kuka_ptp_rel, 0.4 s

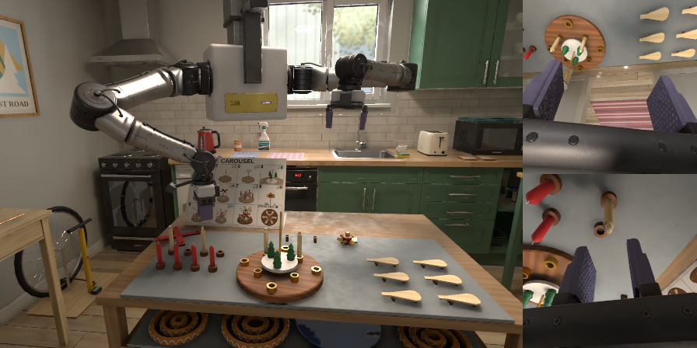R joints 73 51 -125 129 47 -63 2, 289 -227 1012, 0 0 -100, -100 -3 0, 36. L joints 88 55 -85 130 89 -87 30, 405 204 1287, 5 -10 -99, 70 71 -3, 90. Torso joints 590. Base. Camera 1216 -350 1360, -92 31 -23, 33 95 -1

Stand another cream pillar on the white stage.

R: PTP_REL {A1 -4.56, A2 0.58, A3 2.25, A4 -2.64, A5 -2.07, A6 0.63, A7 -3.71}
L: PTP_REL {A1 -0.06, A2 -0.03, A3 -0.04, A4 0.03, A5 -0.07, A6 0.06, A7 0.06}
